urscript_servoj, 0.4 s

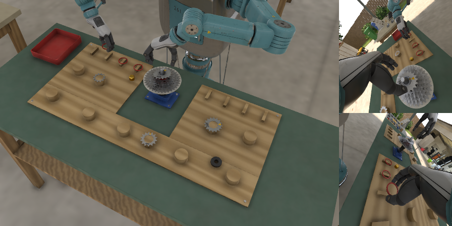R joints 94 64 -85 113 105 -56 -32, 470 -203 70, 1 1 -100, 26 97 1, 38, tips 15 19 124, 24 73 125, 6 72 125. L joints 115 51 -89 109 105 -62 -8, 499 136 188, 2 2 -100, -41 91 1, 65, tips 16 -9 124, 24 -88 126, 6 -88 125. Torso joints 218. Base. Camera 1160 662 960, -50 -36 -79, -61 79 2
servoj([1.6425, 1.1212, -1.4915, 1.9695, 1.8317, -0.9719, -0.5672]) # right
rq_move(153) # right
set_thumb([0.015, 0.019, 0.124]) # right
set_index([0.024, 0.073, 0.125]) # right
set_middle([0.006, 0.072, 0.125]) # right
servoj([2.0118, 0.8841, -1.5498, 1.9019, 1.8329, -1.0792, -0.1309]) # left
rq_move(84) # left
set_thumb([0.016, -0.009, 0.124]) # left
set_index([0.024, -0.088, 0.126]) # left
set_middle([0.006, -0.088, 0.125]) # left
set_torso([0.218])
set_base([0.000, 0.000, 0.0000])

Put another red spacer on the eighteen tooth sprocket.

rq_move(160) # right
set_thumb([0.015, 0.021, 0.124]) # right
set_index([0.024, 0.072, 0.125]) # right
set_middle([0.006, 0.071, 0.125]) # right
servoj([1.9514, 0.8123, -1.4808, 1.7590, 1.9995, -1.2121, -0.5141]) # left
set_thumb([0.016, -0.008, 0.124]) # left
set_index([0.024, -0.087, 0.126]) # left
set_middle([0.006, -0.087, 0.125]) # left
